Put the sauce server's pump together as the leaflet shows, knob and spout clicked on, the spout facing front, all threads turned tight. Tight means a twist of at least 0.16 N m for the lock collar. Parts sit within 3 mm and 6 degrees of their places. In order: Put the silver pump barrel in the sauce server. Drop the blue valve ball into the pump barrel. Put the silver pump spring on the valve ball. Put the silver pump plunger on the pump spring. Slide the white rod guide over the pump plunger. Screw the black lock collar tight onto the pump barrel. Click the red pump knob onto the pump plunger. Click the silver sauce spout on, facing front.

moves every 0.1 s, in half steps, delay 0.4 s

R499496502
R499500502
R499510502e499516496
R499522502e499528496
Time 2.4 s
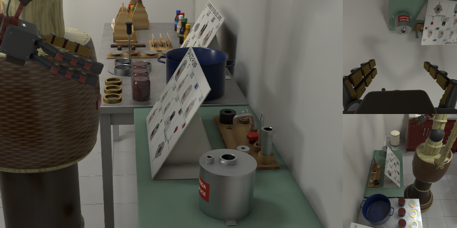C523 R461576493588540525474497596132e403462535

R499534502e499540496
R499542502e499546494
R497550503e500552490
R497546503e498548492
R499540502e499544496
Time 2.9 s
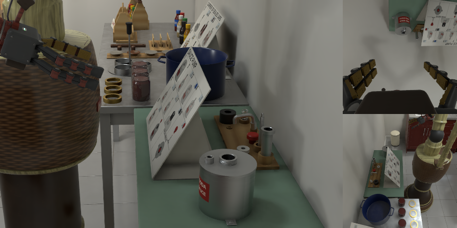C523 R461580493588540525474497596132e403466534

R499538502e500544498
R499538502e500546498
R499540502e500546498
R499540502e499546496
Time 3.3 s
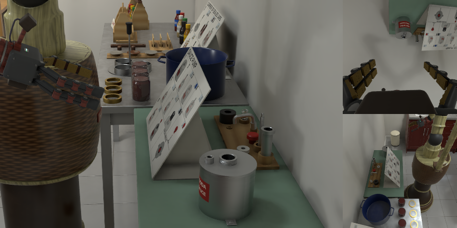C523 R461591493588540525474497596132e403476533

R499538502e500544498
R499540502e499544496
R499536502e500542498
R499536502e499542496
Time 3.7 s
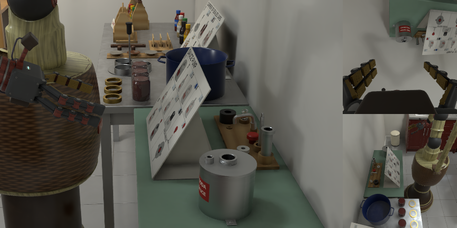C523 R461600493588540525474497596132e403485533

R497534503e500540498
R497534503e500540498
R499534502e500540498
R499532502e500540498
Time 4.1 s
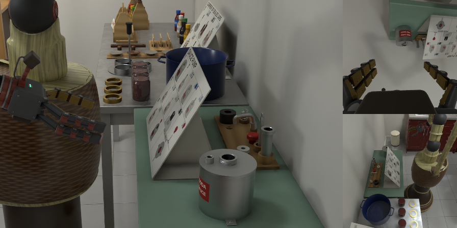C523 R462608493588540525474497596132e403494533

R499526502e500534502
R499514502e501524504
R499502502
hold
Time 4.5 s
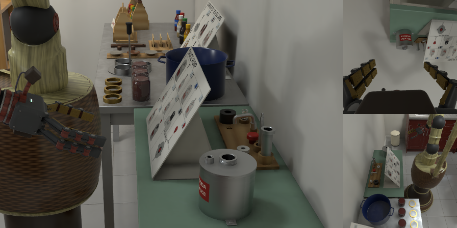C523 R461616493588540525474497596132e403502534

hold
hold
hold
R515500519494496501460
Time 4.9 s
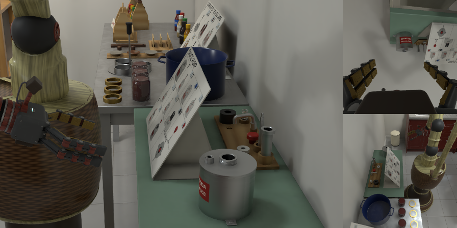C523 R461619494588540525474497596132e403504535

R536502536488490503460
R561504553481484505460
R574506558473480509500
R578506557469476510500
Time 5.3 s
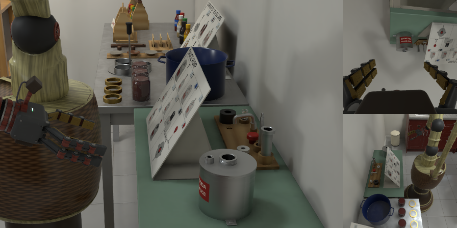C523 R462619494588541525474498596132e404504535

R577506551469476510460
R573506544471476509460
R570506540471476509460
R567506537469476508460
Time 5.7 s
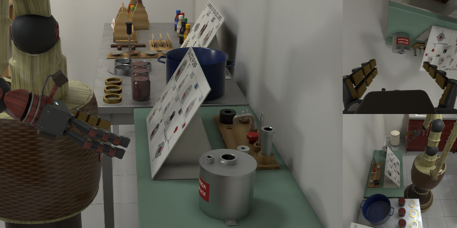C523 R475620504582549529462511592124e414499543

R565506537469476508460
R563504538471476509469
R563504536471476509500
R560502534469476508500
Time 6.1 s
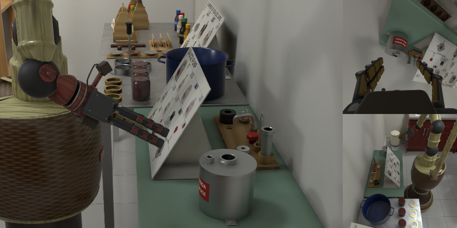C523 R491623513573561532445525579088e423496551

R558502535469476508500
R556502535469476508500
R556504535471476507500
R554504536471476507500
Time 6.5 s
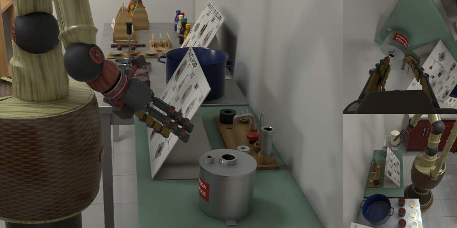C523 R505624520563572530430536561052e430494559

R555504538471476507500
R553502540469476508500
R551504541469478508500
R552504543471476507500
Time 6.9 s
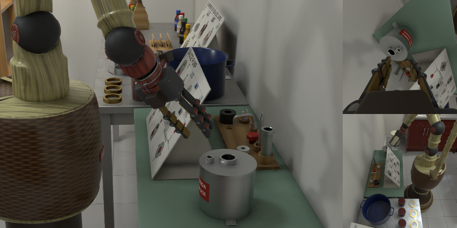C523 R518626527554581523418543539052e436492565

R550504543471476509500
R550506545471476509500
R551504547471476507500
R549506549471476507500
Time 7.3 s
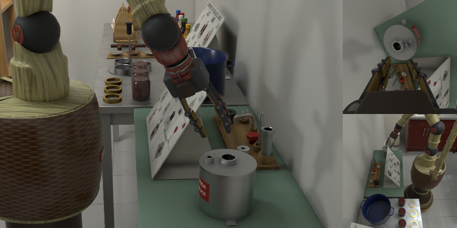C523 R529627535545588513411543515052e442491572

R548504550469476508500
R549506554469476508500
R549504556471474507500
R548506560471474509500
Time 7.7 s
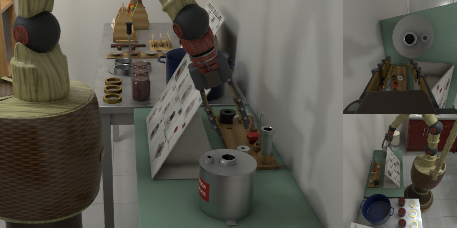C523 R541629544537593501408537490052e450491578

R547506563471476509500
R544510569469476508500
R545510573469476508500
R543512580471476507500
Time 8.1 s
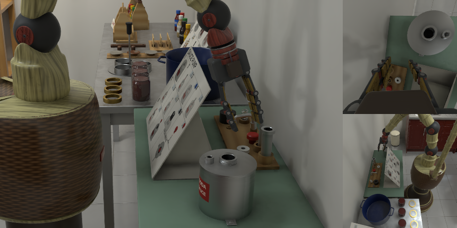C523 R552631555532594487410527467052e458492585

R539514581475478506500
R527518565481482505500
R516516546486488503500
R505510519492494502500
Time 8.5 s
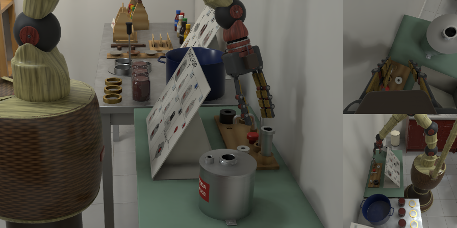C523 R562633570529592472416511448052e467498596

hold
hold
R498496499
hold
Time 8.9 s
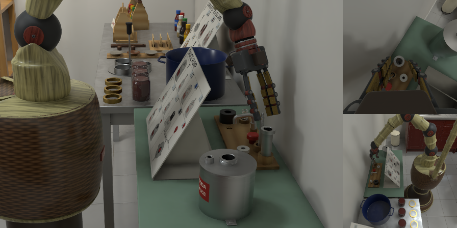C523 R568637583529588463422500438052e472503603

hold
R498496499
R495494497
hold
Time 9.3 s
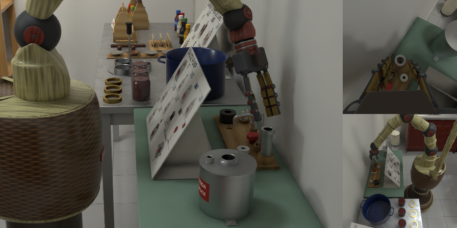C523 R568637583529588463422500438052e472503604

hold
hold
hold
R504516491
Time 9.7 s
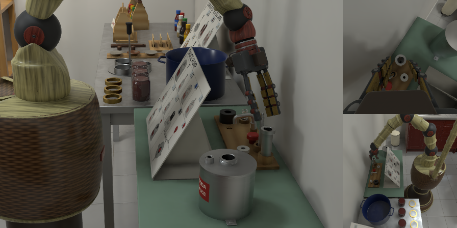C523 R568637583529588463422500438052e472503603

R508534484
R508542482
R507534486
R500520494
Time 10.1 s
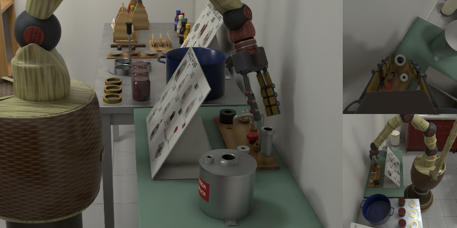C523 R568638583529588463422500438052e473504603

hold
hold
R498496499501500498481
hold
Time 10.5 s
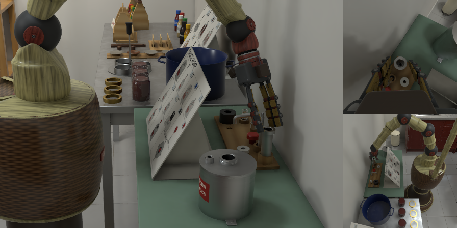C523 R570646580529588463422499438052e477508602

R497498497500500500500
hold
hold
hold
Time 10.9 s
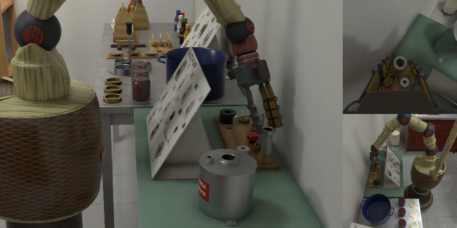C523 R570646580530588464422501438052e477508602

hold
hold
hold
R500496498500500500493
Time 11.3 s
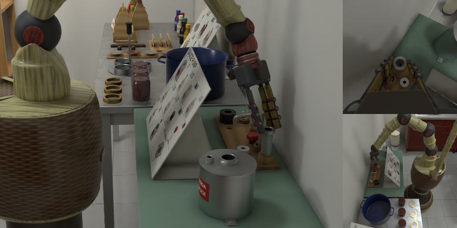C523 R570646580529588463422500438040e477508602

R500496498500498500504
hold
hold
hold
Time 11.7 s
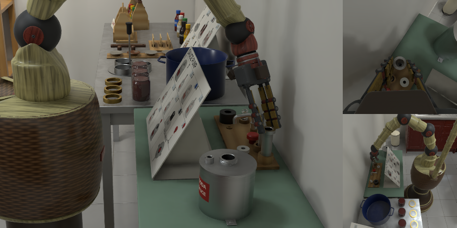C523 R570646580529588463422500438039e477508602

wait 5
R495496497
hold
hold
hold
R498476499
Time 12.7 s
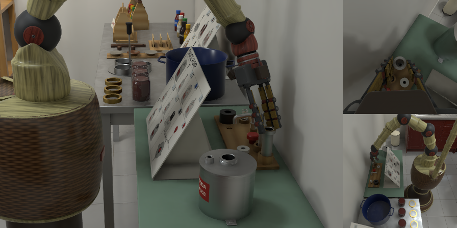C523 R570646580530588463422500437039e477508602

R498456499
R497438495
R490436486
R477434467
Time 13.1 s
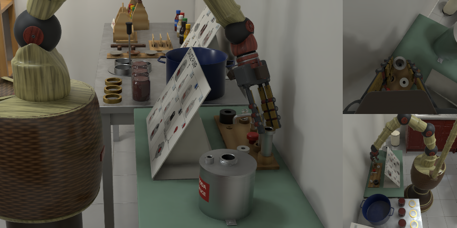C523 R569646580530588463422500437039e476508602

R466432447
R456434431
R450440424
R449446420
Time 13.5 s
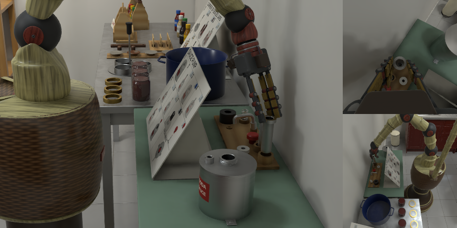C523 R568634578530588463423500437039e469500600

R449450418
R446454417
R446458417500502500500
R446462415
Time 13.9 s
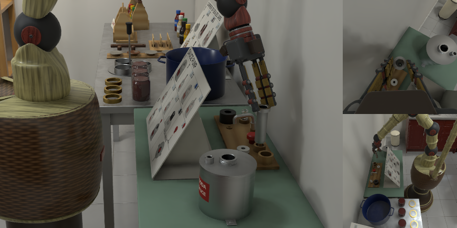C523 R559622564530588464423501437039e457492594

R443468413
R444476415
R450484422
R460498440
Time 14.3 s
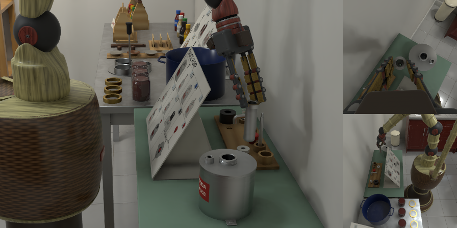C523 R548613547530588464422501437039e446486589

R474506461
R485506483
hold
R496494501
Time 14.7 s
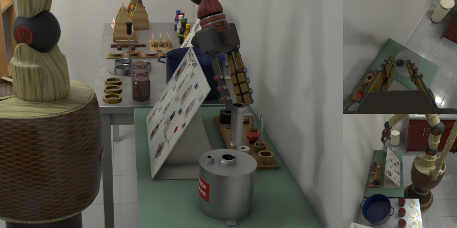C523 R538609530530588464422501437039e439484585

hold
R498496500
R496502499
R494506500
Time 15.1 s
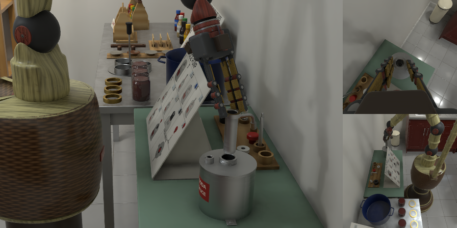C523 R535611526530588463422500437039e439484584

R494512500
R496516501
R498528500
R498540500
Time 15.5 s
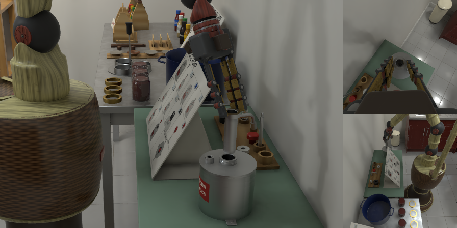C523 R535611526530588463422500437039e440485584

R498550500
R496556501
R496558501
R496556501
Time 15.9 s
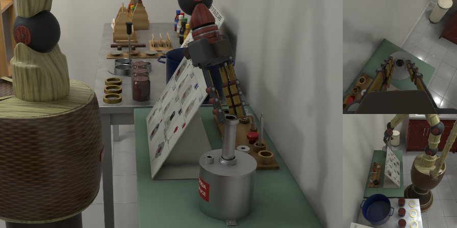C523 R535617526530588463422500437039e443487583

R498548500
R497538503500500498514
R497518503
R496504501
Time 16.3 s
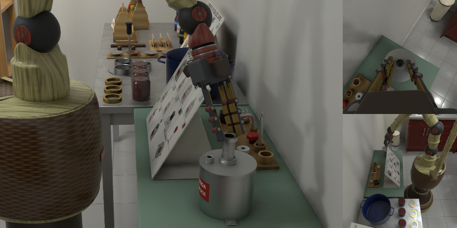C523 R535629526530588464422500437039e449493580

hold
hold
hold
hold
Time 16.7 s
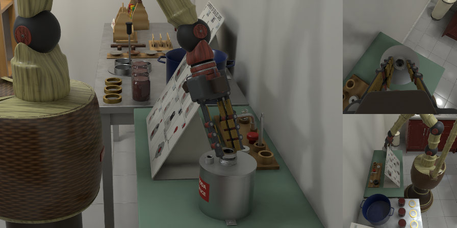C523 R535637526530588463422501437042e450496579

hold
hold
hold
R499496504
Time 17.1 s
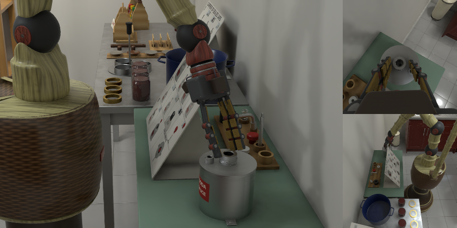C523 R535637526530588464422501437053e451497579

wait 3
R493476504
R493456512
R513448526500500500500
R535460541500500502471
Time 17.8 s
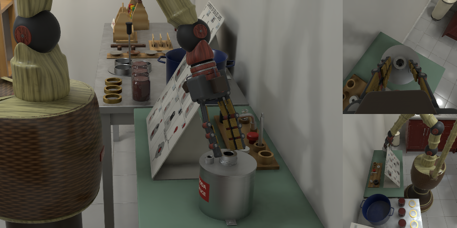C523 R535636526530588463422501437053e451497579

R553472565
R558480584
R551486598
R543490605
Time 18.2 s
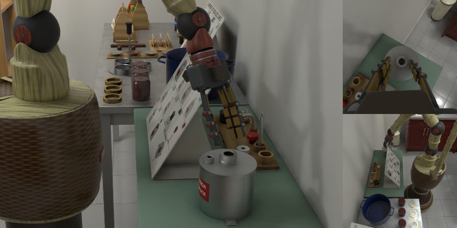C523 R537628531530588463422501437053e448492583

R533496607
R529498608
R523504608502500500500
R519506609502504500500
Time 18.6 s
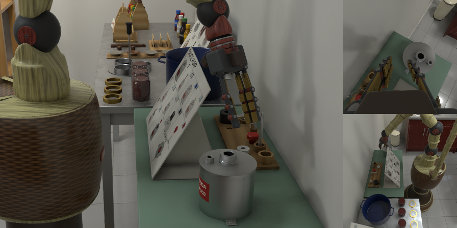C523 R549626550529588463422500438038e453493590

R513510610505510503500
R511510611510516506500
R507512610512522507500
R504516608514524507500
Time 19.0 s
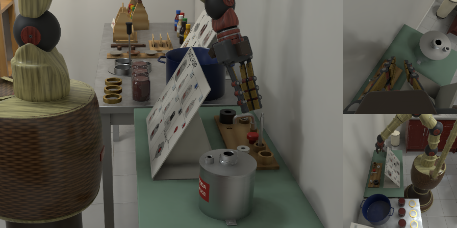C523 R554626573529588463421500439024e456495599

R502516609516526508500
R500518609518528508500
R501520609518530508500
R499522610520532505500
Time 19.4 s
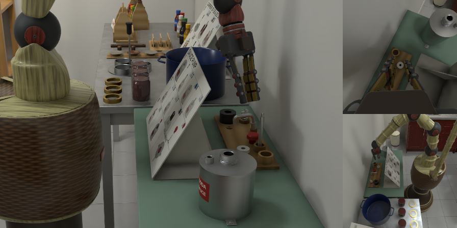C523 R557630597520592465413500451024e463499608

R498524608522532505500
R496528606522532505500
R496532606521530503500
R495538604519530503500
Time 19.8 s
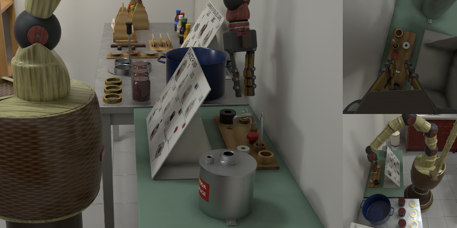C523 R557634620509596473405500470024e470504616

R494544600519528501500
R497554594518526500500
R497566577518524498500
R496574559516522498500
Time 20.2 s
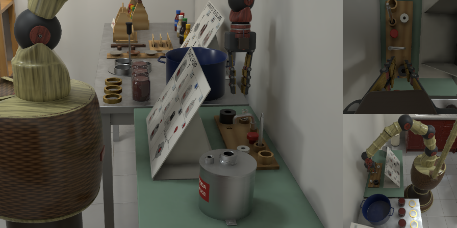C523 R557642643501599485400500492024e476511624

R498566533512516499500
R499550513510510498500
R500526500
hold
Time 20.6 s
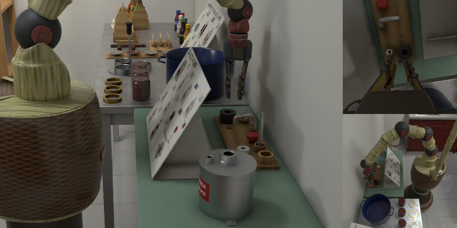C523 R556655661499600496400500509024e481519631

hold
Re518502508
hold
hold
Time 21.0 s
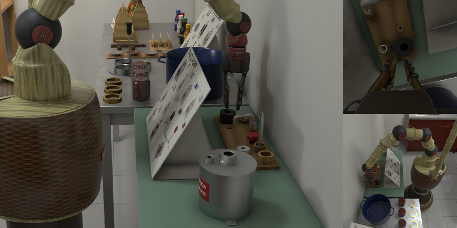C523 R556663663500600500401500513024e483523632

R500512500500502500500
R500526500
R498534499
R498526499
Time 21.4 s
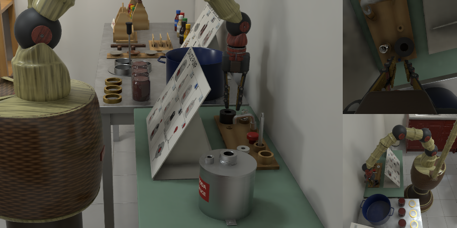C523 R556663663500600500401500513024e484523632

R498512499
hold
hold
R498496499500500500484
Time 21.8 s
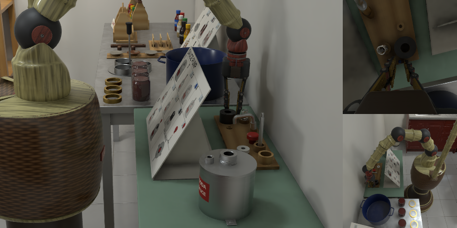C523 R557669663500600500401500514024e486527633

hold
R498498499
hold
hold
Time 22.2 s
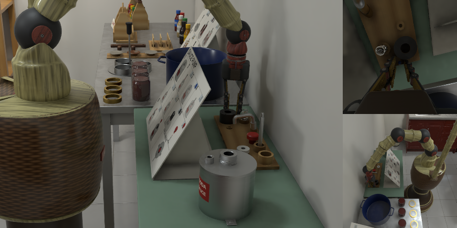C523 R557670663500600500401500514024e487527633

hold
hold
hold
R500496498500500500497
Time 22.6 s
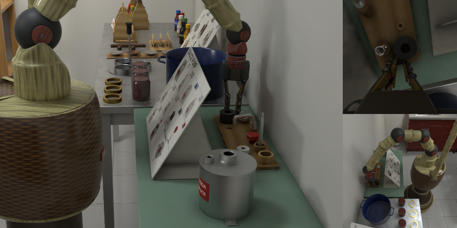C523 R557670663500600500401500514011e487527633

hold
hold
hold
hold
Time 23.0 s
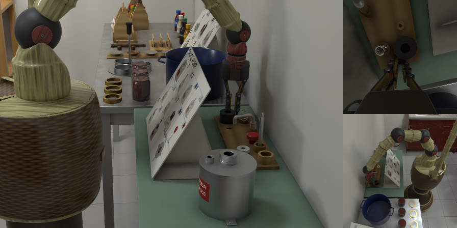C523 R557670663500600500401500514010e487527633

hold
hold
hold
hold
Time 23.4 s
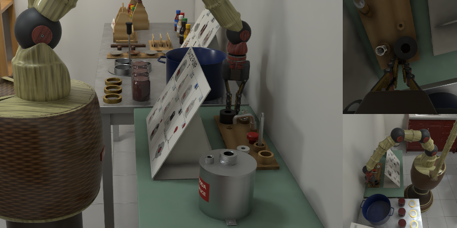C523 R557670663500600500401500514010e487527633

R497496497
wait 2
R497496497
hold
R500492498
R500472498
R499448494498500499500
R498424482494500500500
R500410465492500502500
R504408443488500503500
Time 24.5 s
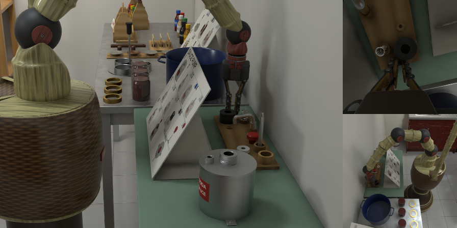C523 R557669663500600500401500514010e486526633

R503418423486500503500
R502434409484500502500
R504442400482500502500
R503450396482500502500
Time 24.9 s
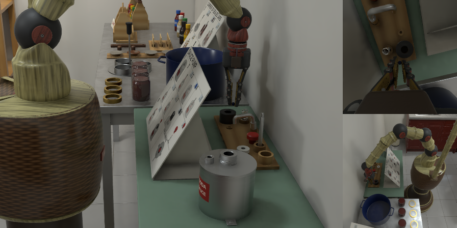C523 R557654658500600496401500514010e481516629

R502454392482500502500
R500460391480500503500
R497464389481500505500
R495468390480500503500
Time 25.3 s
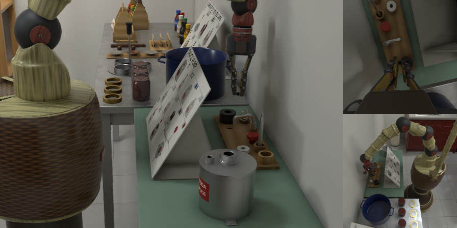C523 R558641639498599485401501514010e477510622

R495470388480498503500
R490474387482490502500
R488476386484482502500
R486478386484474500500
